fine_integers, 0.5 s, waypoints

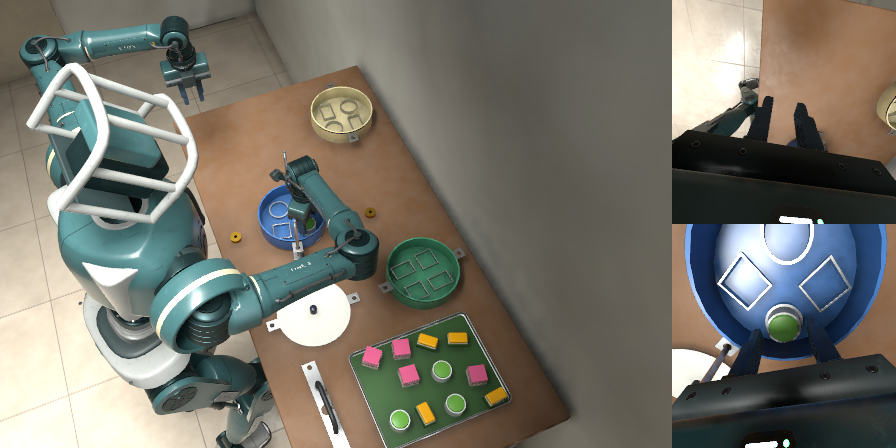R 424 7 56, 0 0 -100, 86 51 0, 54. L 364 398 227, 0 0 -100, 94 -34 0, 28. Base. Camera -53 -742 1435, 32 42 -85, 78 -62 -1
42419,724,5589,15531,27287,42,5408,36358,39846,22690,-25744,-18001,72,2813,0,0,0

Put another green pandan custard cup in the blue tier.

42463,-6365,12981,15405,27349,66,5408,36347,39841,22697,-25744,-18001,68,2813,-2,0,0
